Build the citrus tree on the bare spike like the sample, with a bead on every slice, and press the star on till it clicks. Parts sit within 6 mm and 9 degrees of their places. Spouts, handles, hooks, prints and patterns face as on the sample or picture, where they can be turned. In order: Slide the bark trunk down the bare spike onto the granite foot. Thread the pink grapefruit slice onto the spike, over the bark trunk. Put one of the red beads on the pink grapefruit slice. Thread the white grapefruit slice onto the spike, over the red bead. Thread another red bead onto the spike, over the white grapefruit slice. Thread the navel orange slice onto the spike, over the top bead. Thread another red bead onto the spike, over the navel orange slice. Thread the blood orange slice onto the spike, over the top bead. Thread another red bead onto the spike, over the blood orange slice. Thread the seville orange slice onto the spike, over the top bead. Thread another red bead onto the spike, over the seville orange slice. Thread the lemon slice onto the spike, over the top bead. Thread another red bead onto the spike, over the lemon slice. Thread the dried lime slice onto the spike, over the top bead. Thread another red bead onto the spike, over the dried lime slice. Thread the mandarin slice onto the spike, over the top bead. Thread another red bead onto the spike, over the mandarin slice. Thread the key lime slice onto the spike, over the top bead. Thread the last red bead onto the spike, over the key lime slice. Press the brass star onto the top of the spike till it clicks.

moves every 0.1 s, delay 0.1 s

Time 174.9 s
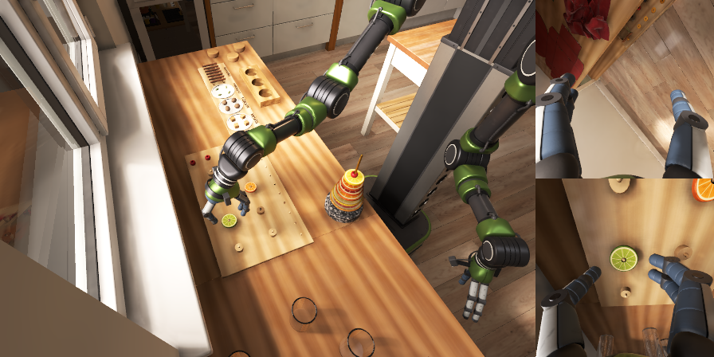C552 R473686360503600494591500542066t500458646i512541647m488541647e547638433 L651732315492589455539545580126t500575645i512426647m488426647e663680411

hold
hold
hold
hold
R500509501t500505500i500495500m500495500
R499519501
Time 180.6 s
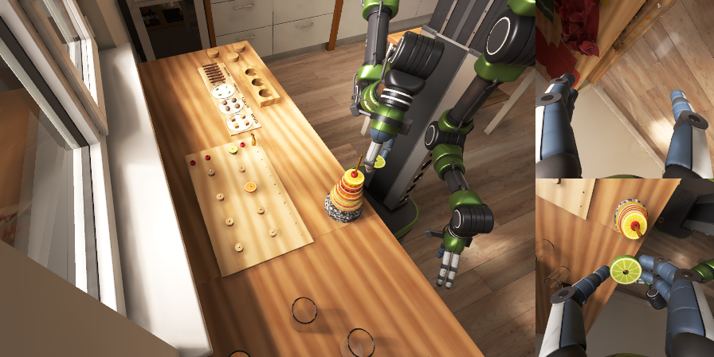C552 R564632368505600495558501581039t500472645i512527646m488528647e581642437 L639731340492589454540545580126t500575645i512426647m488426647e654680433

B495469498
B498485499
hold
hold
hold
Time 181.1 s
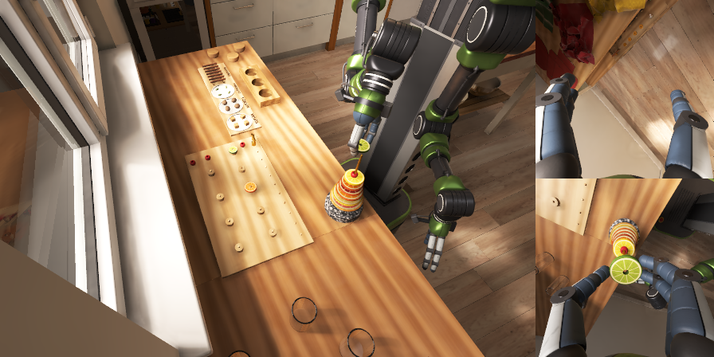C552 R559633378505600495559500581039t500472645i512527646m488528647e575642450 L634732350491589455540545580126t500575645i512426647m488426647e647680445

hold
hold
hold
hold
hold
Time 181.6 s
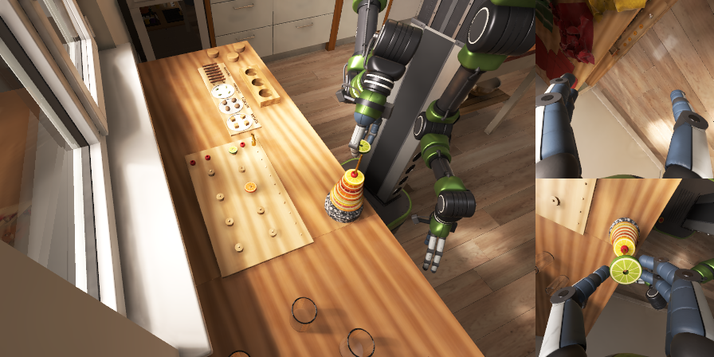C552 R559633378505600496559500581039t500472645i512527646m488528647e575642450 L634732350491589455540545580126t500575645i512426647m488426647e648680445

hold
hold
hold
R503502500
R506505497
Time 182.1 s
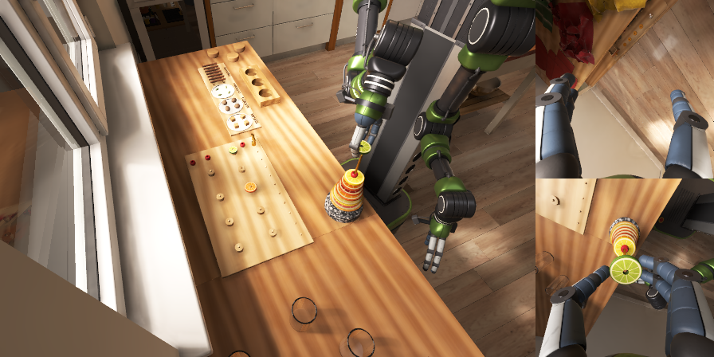C552 R559633377505600496559500581039t500472645i512527646m488528647e575642450 L634732349491589455540545580126t500575645i512426647m488426647e648680445

R506507496
R504508498
R502510500
R501514501
R501519502
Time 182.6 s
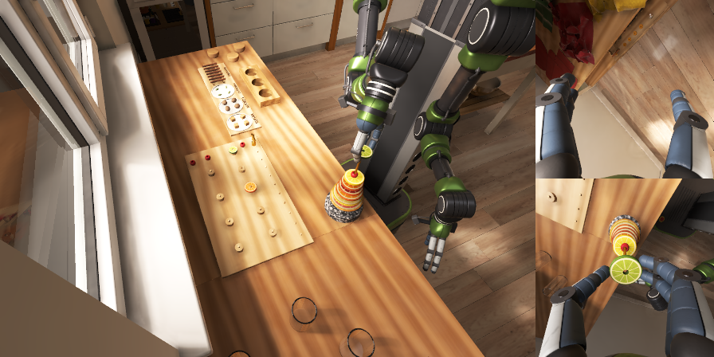C552 R561636376505600496559500581039t500472645i512527646m488528647e577644451 L634732349491589455540545580126t500575645i512426647m488426647e648680445

R501525502
R501534502
R500541501
R500541501
R500535502
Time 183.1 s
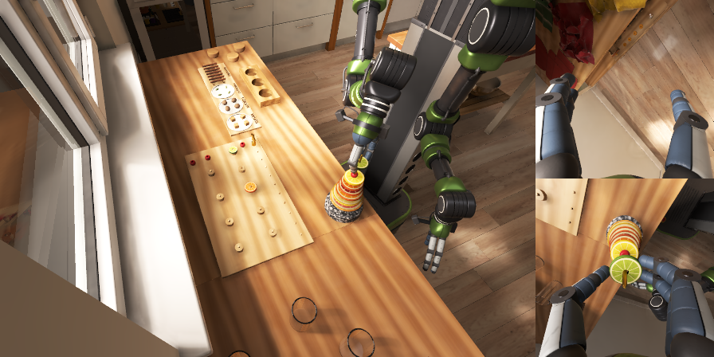C552 R561647376505600496559500581039t500472645i512527646m488528647e577649455 L634732349491589455540545580126t500575645i512426647m488426647e648680445

R500522502
hold
hold
hold
hold
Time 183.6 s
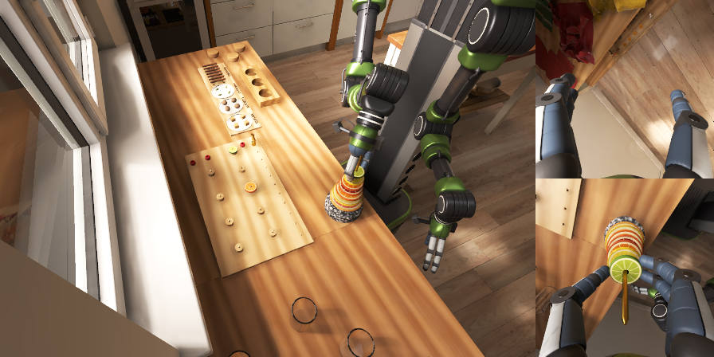C552 R561655376505600496559500581039t500472645i512527646m488528647e578653459 L634732349491589455540545580126t500575645i512426647m488426647e648680445

hold
R501498501t500502500i500499500m500498500
R500496502t500501500i500499500m500499500
R497489504t500498500i500502500m500502500
R493482507t500497500i500503500m500503500
R493483507t500496500i500504500m500504500
Rt500494500i500506500m500506500
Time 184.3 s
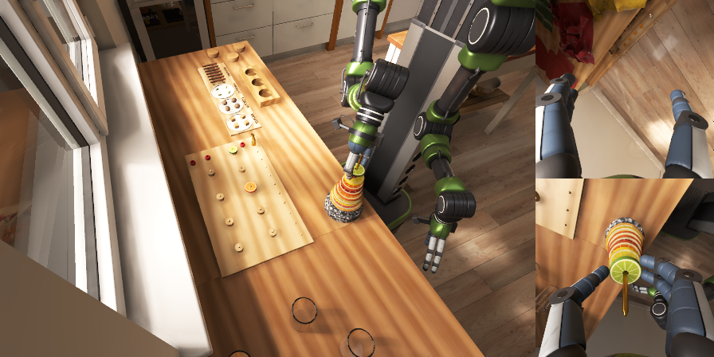C552 R559651377505600496559500581044t500469645i512530646m488531647e577652458 L634732349491589455540545580126t500575645i512426647m488426647e648680445

hold
Ri500504500
hold
hold
R489499506t500504500i500496500m500496500
R476500512t500505500i500495500m500495500
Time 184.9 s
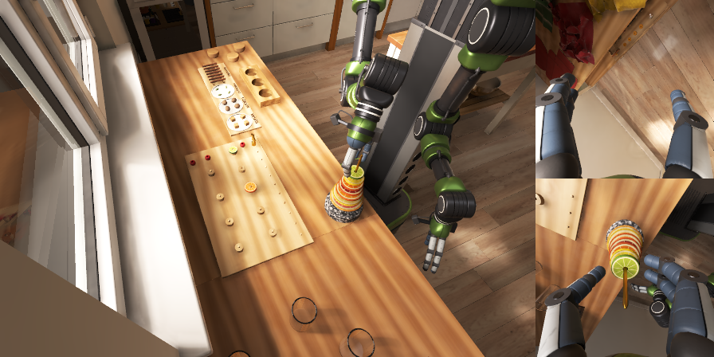C552 R559650377505600496559500581054t500464645i512535646m488535647e576652458 L634732349491589455540545580126t500575645i512426647m488426647e648680445

R460503520500502500500t500505500m500495500
R448508526500505500500t500505500i500495500m500495500
R440514529500508500500t500505500i500495500m500495500
R437519530501510500500t500504499i500498499m500497499
R436521530501511500500t500502500i500498500m500497500
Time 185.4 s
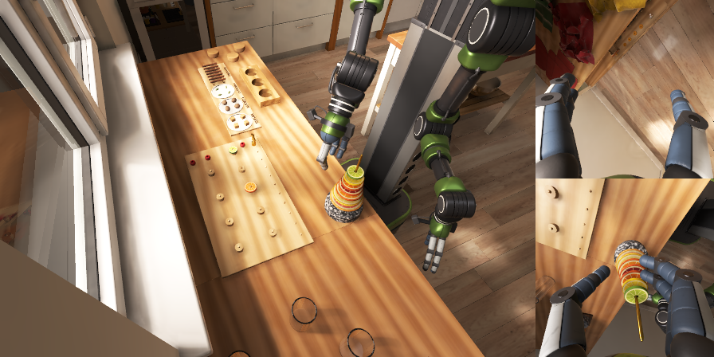C552 R542653385505600495563500578039t500472646i512528646m488528647e570654462 L634732349491589455540545580126t500575645i512426647m488426647e648680445

R436523530501512500500t500503500i500498500m500497500
R435523530501513500500t500500501i500499500m500499500
R435523530501513501500i500499500
R435523530501513501500t500499500
R435523530500513501500
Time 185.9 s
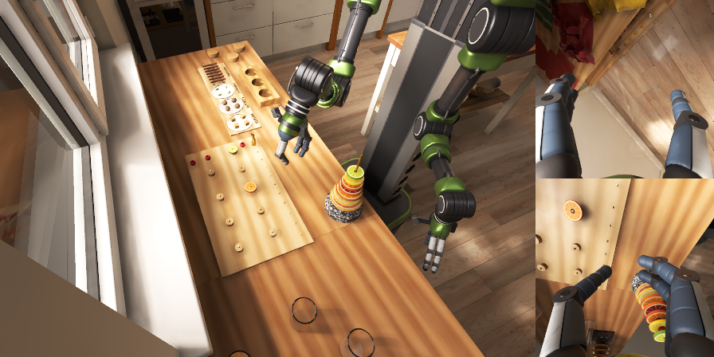C552 R515663397505600496576499565036t500473646i512526646m488526646e558658471 L634732349491589455540545580126t500575645i512426647m488426647e648680445

R435523529500513501500
R435524529500512500500
R436524530501512500500
R436524530501512500500
R436523530501513501500
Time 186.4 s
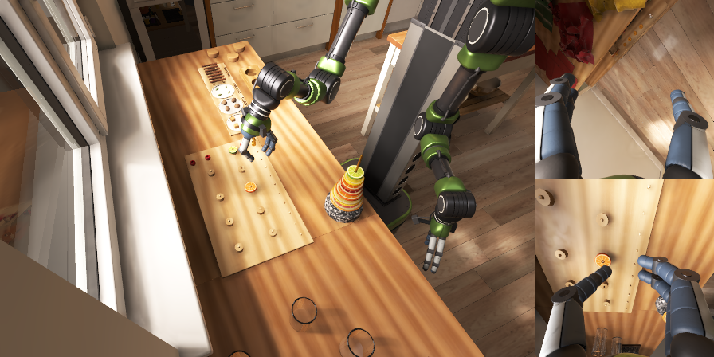C552 R492671406504600496585498553036t500473646i512526646m488526646e551659476 L634732349491589455540545580126t500575645i512426647m488426647e648680445

R435523530501513501500
R435523530501513501500
R436523529500513501500
R439522528500512501500
R444520526500511501500
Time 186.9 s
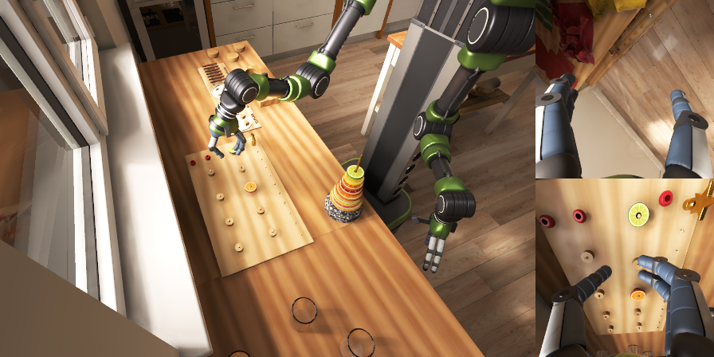C552 R467680417504600497592498538036t500473646i512526646m488526646e541656480 L634732349491589455540545580126t500575645i512426647m488426647e648680445

R452517523500509501500
R460514519500508501500
R470510515500506501500
R478507511500505501500
R487504507
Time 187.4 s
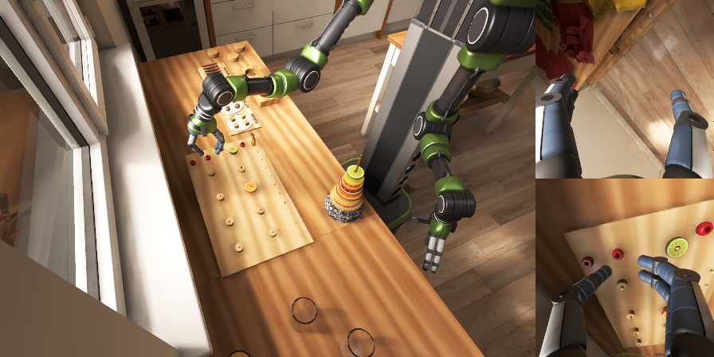C552 R449687425503600497596498527036t500473646i512526646m488526646e532650483 L634732349491589455540545580126t500575645i512426647m488426647e648680445

hold
R498500502
hold
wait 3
R501509501t500505500i500496500m500495500
R501518500
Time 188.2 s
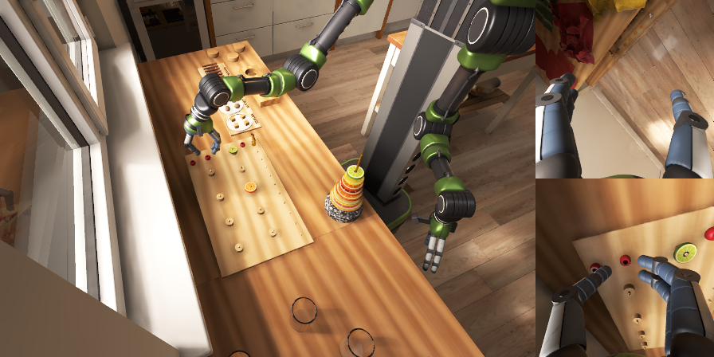C552 R447688426502600497597499526036t500473646i512526646m488526646e531649483 L634732349491589455540545580126t500575645i512426647m488426647e648680445

R501523501t500505500
R500519500500500500500t500505500i500496500m500495500
R500512501t500505500i500496500m500495500
Rt500505500
R501502501t500505500i500496500m500495500
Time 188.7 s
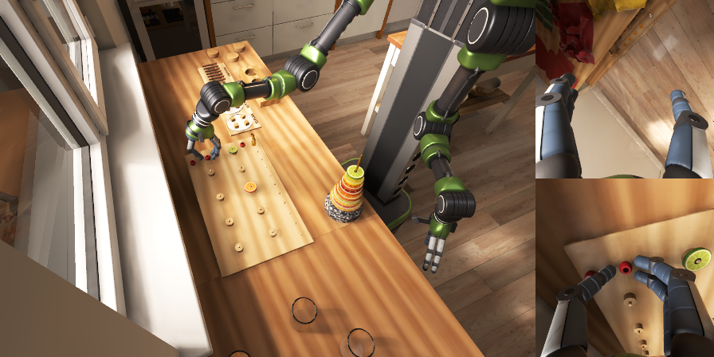C552 R447694425503600497597498526021t500481645i512520646m488519646e531650483 L634732349491589455540545580126t500575645i512426647m488426647e648680445

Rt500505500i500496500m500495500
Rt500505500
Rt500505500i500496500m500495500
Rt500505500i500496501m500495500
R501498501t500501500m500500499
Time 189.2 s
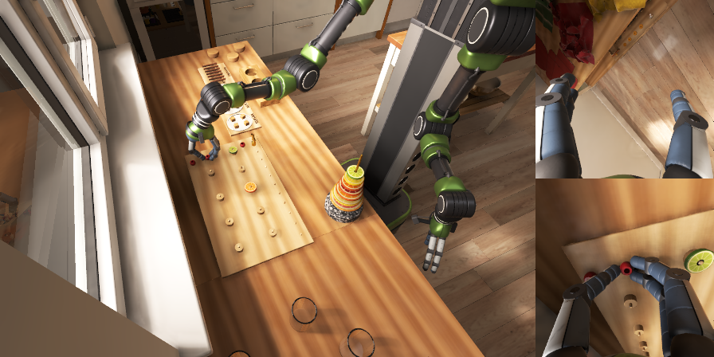C552 R447695425502600497597499526011t500486646i512515646m488514647e532650483 L634732349491589455540545580126t500575645i512426647m488426647e648680445

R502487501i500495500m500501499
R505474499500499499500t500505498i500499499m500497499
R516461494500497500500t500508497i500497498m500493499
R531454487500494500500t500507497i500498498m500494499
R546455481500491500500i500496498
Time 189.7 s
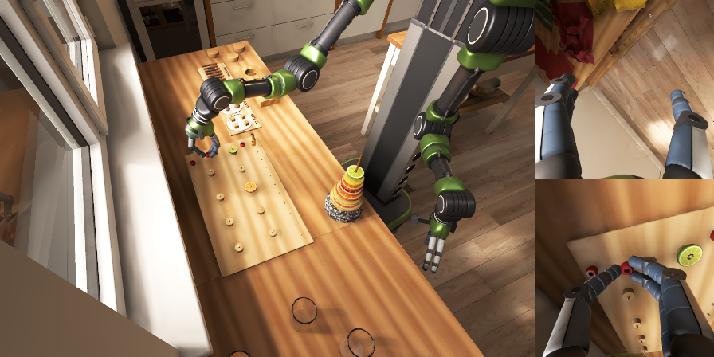C552 R448689425503600497596498526009t500487646i512514647m488513647e532650483 L634732349491589455540545580126t500575645i512426647m488426647e648680445

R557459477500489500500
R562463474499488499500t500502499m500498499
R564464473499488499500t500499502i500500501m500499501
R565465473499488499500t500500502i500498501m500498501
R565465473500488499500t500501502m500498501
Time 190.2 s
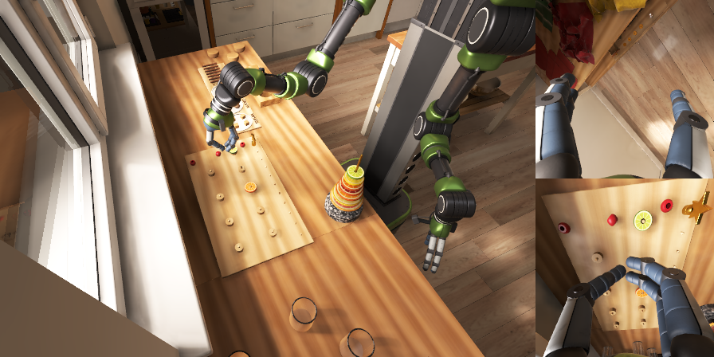C552 R468674416503600497592499539000t500493643i512510645m488508645e540654479 L634732349491589455540545580126t500575645i512426647m488426647e648680445

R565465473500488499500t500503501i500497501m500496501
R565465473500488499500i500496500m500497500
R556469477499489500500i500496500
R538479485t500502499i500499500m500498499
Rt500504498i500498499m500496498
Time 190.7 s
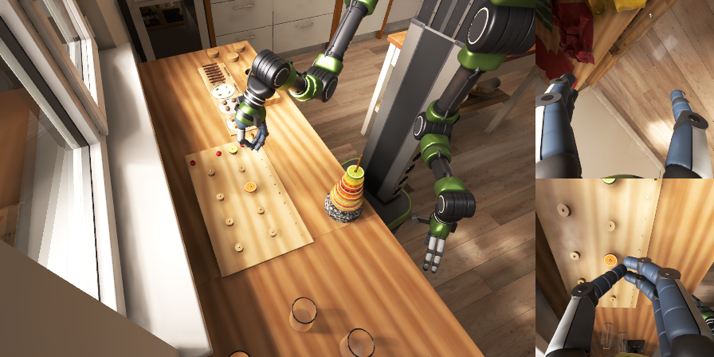C552 R495659405503600496584499554000t500494646i512506646m488505647e549655472 L634732349491589455540545580126t500575645i512426647m488426647e648680445

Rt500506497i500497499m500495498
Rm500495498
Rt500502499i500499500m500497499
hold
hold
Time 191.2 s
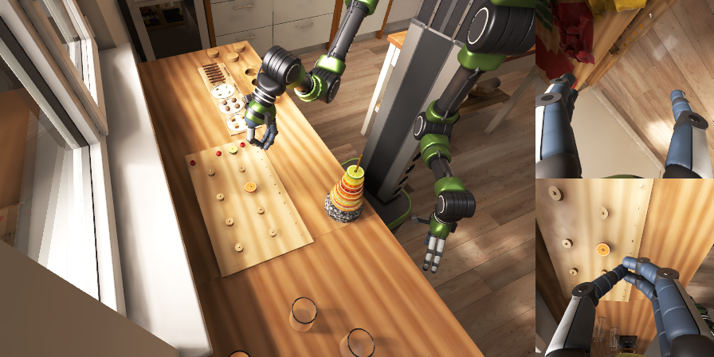C552 R498658403504600496583499556000t500496645i512506646m488504647e550655472 L634732349491589455540545580126t500575645i512426647m488426647e648680445

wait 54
R499500502
R489505504500502500500t500499500i500502500m500500499
R477510508500504500500t500490501i500510501m500510501
R461518512500506500500t500480500i500518500m500519500
R448523515500508500500t500479500i500518500m500521500
R440528517500509500500m500515500
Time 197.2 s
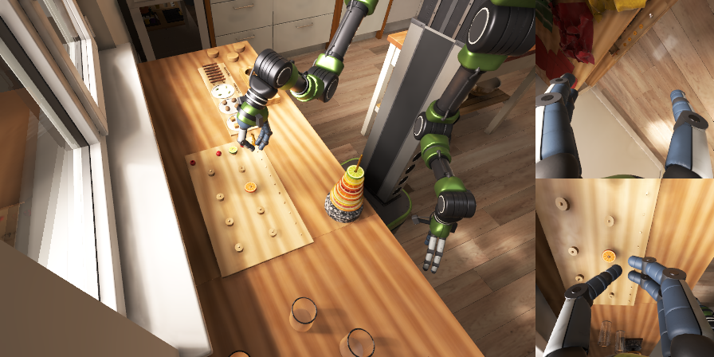C552 R490661405504600496585499552015t500484646i512516647m488515647e548654473 L634732349491589455540545580126t500575645i512426647m488426647e648680445

R435529518500510501500
R434531519501510501500
R434531519501510501500
R434530519500510501500
R435530518500510501500
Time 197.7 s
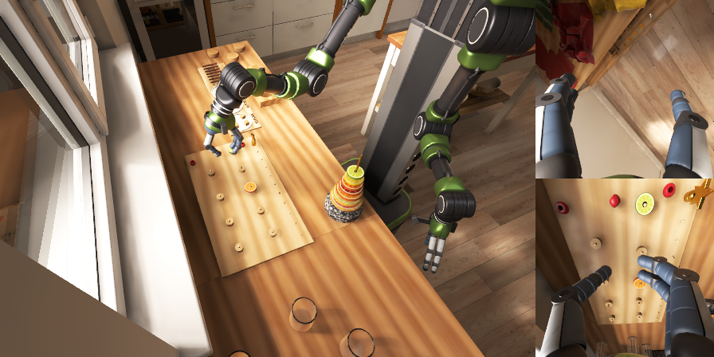C552 R463674412503600497592498540036t500473645i512526646m488526647e536649477 L634732349491589455540545580126t500575645i512426647m488426647e648680445

R437529518500510501500
R442527517500509501500
R449523515500508501500
R458519512500506501500
R468514509500505501500
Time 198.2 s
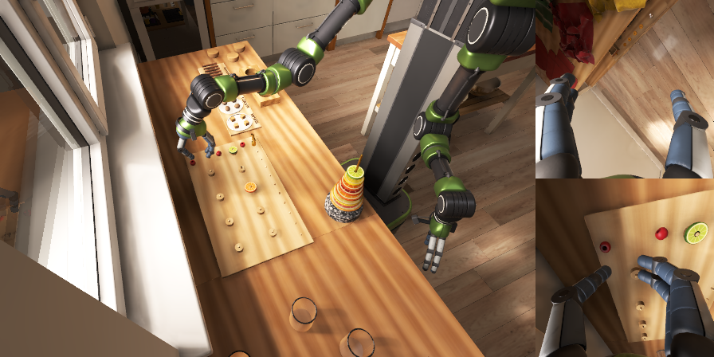C552 R441685418503600497596498529036t500473645i512526646m488526647e524638477 L634732349491589455540545580126t500575645i512426647m488426647e648680445

R477510507
R487505505
R494502503500501500500
R498500502
hold
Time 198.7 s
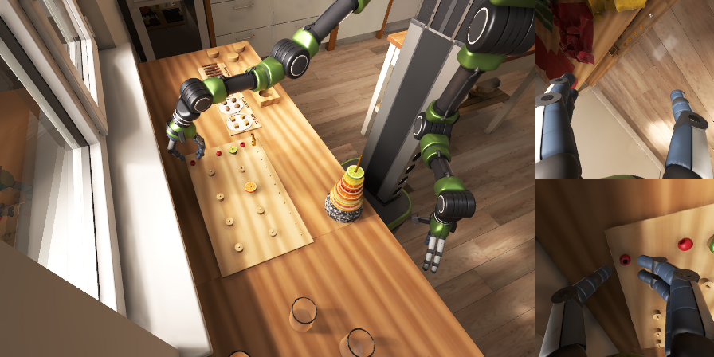C552 R435687419503600497597498526036t500473645i512526646m488526647e520632477 L634732349491589455540545580126t500575645i512426647m488426647e648680445

hold
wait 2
R502509501t500504500i500495500m500495500
R502518501
R502523501t500504500m500495500
R501520501t500504500i500495500m500495500
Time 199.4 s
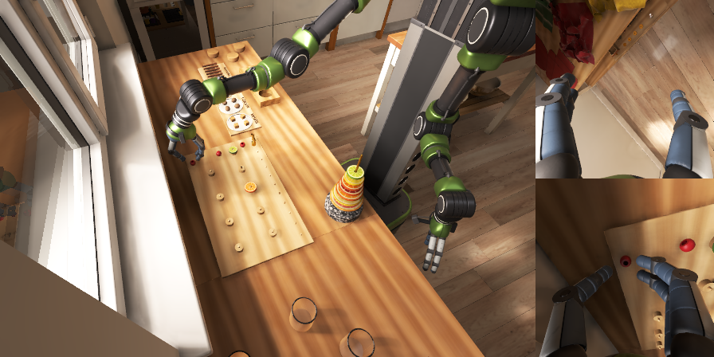C552 R435690419503600497597498526031t500475645i512523647m488523647e520632477 L634732349491589455540545580126t500575645i512426647m488426647e648680445

R501512501t500504500i500495500m500495500
Rt500504500i500495500m500495500
Rt500504500i500495500m500495500
Rt500504500i500495500m500495500
Rt500504500i500495500m500495500
